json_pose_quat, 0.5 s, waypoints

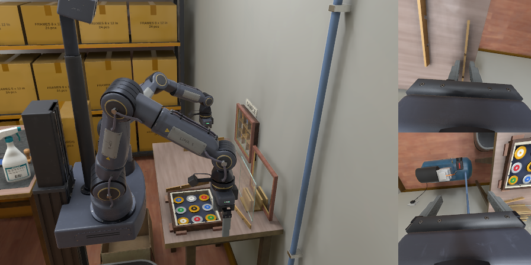R 399 -378 202, 0 0 -100, 0 100 0, 110. L 537 526 37, 0 0 -100, -6 100 0, 22. Base. Camera 179 -1153 876, 17 89 -43, 98 -18 1
{"right": {"position": [0.399, -0.378, 0.202], "rotation": [0.001, -0.001, -1.000, 0.001], "gripper": 0.110}, "left": {"position": [0.537, 0.526, 0.037], "rotation": [0.002, -0.030, 1.000, -0.001], "gripper": 0.022}, "base": [0.000, 0.000, 0.000]}

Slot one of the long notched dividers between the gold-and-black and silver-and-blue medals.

{"left": {"position": [0.537, 0.526, 0.022], "rotation": [0.000, -0.031, 1.000, 0.000]}}
